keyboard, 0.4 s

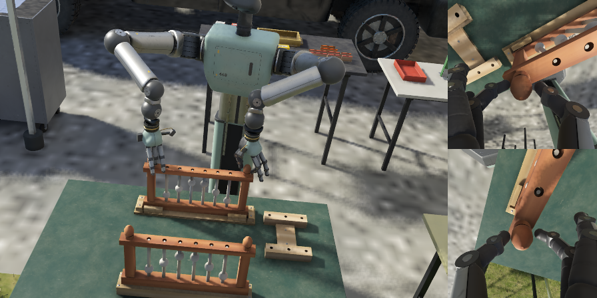R -189 1152 1538, 0 100 0, 42 0 -91, 36, tips 0 -27 145, 23 80 144, 0 26 147, -23 87 141. L 198 1151 1522, -1 100 0, -83 -1 56, 35, tips 0 27 145, 23 -82 144, 0 -26 146, -23 -81 143. Base. Camera 2199, 5 57 82, 100 -9 0

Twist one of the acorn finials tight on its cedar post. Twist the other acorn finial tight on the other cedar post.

R> q51 index 0 17 -12 ring 0 12 -9 L> d1 f1 q51 index 0 -17 -11 ring 0 -17 -11
